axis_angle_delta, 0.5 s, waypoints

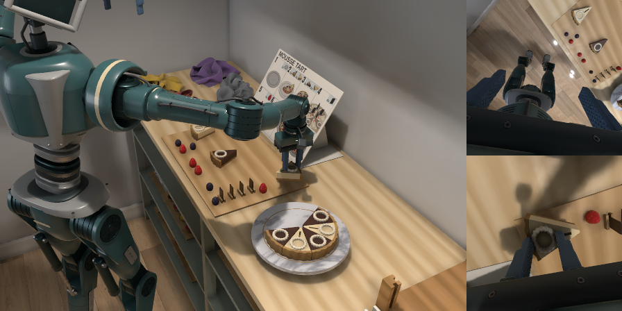R 371 -580 93, 0 -1 -100, -72 69 0, 35. L 352 -18 520, 0 0 -100, 0 -100 0, 110. Base. Camera -751 -914 928, 74 36 -57, 43 -90 0

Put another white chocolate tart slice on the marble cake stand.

right position: -9.6 -5.9 3.7; rotation: 0.01 0.02 1.00 34.1; gripper: 3.3
left position: 0.0 0.0 0.0
